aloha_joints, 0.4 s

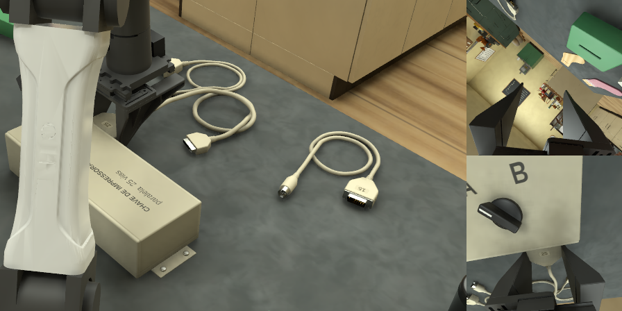R joints 46 26 93 57 93 39, 298 -28 26, 8 1 -100, -11 99 0, 53. L joints -21 -38 154 0 58 20, 354 305 130, 91 -21 -37, -1 86 -52, 75. Camera -89 -643 574, 56 55 -62, 75 -65 10
[-0.374, -0.665, 2.691, -0.008, 1.016, 0.343, 1.00, 0.796, 0.456, 1.630, 0.991, 1.619, 0.689, 0.71]

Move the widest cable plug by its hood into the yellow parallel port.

[-0.374, -0.665, 2.691, -0.008, 1.016, 0.343, 1.00, 0.797, 0.456, 1.632, 0.993, 1.613, 0.687, 0.57]
